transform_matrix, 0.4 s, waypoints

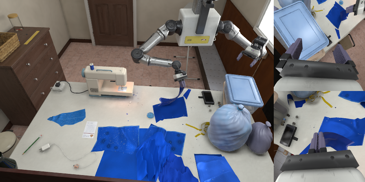R 458 -159 191, 64 30 -71, 41 -91 0, 2. L 423 272 392, 43 -59 -68, -81 -59 -1, 94. Base. Camera 1559 -539 1186, -73 1 -69, 2 100 -1
right matrix: 0.643 0.414 0.644 0.458 0.289 -0.910 0.296 -0.159 0.709 -0.004 -0.705 0.191; gripper: 0.002
left matrix: 0.397 -0.809 0.434 0.423 -0.552 -0.588 -0.591 0.272 0.734 -0.005 -0.680 0.392; gripper: 0.094
base: 0.000 0.000 0.000

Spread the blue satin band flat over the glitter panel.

right matrix: 0.675 0.414 0.611 0.516 0.306 -0.910 0.279 -0.197 0.672 -0.001 -0.741 0.258; gripper: 0.000
left matrix: 0.397 -0.809 0.434 0.423 -0.552 -0.588 -0.591 0.272 0.733 -0.005 -0.680 0.391
